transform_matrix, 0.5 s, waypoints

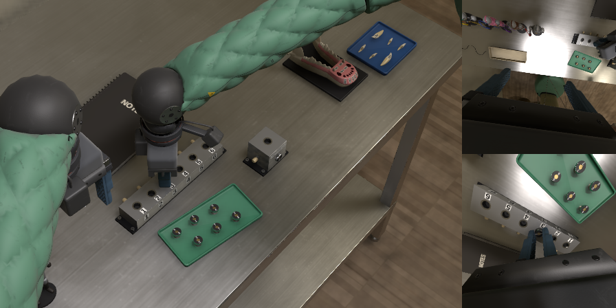R 757 94 47, 0 0 -100, -74 67 1, 15. L 646 345 306, 0 0 -100, 0 -100 0, 110. Camera 152 577 1147, 41 -44 -80, -70 -72 4
right matrix: -0.673 -0.740 -0.004 0.757 -0.740 0.673 0.005 0.094 -0.001 0.006 -1.000 0.047; gripper: 0.015
left matrix: 1.000 0.000 -0.002 0.646 0.000 -1.000 -0.001 0.345 -0.002 0.001 -1.000 0.306; gripper: 0.110

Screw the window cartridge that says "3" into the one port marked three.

right matrix: -0.965 0.261 0.001 0.756 0.261 0.965 -0.004 0.093 -0.002 -0.003 -1.000 0.047; gripper: 0.000
left matrix: 1.000 0.000 -0.002 0.646 0.000 -1.000 -0.002 0.345 -0.002 0.002 -1.000 0.306
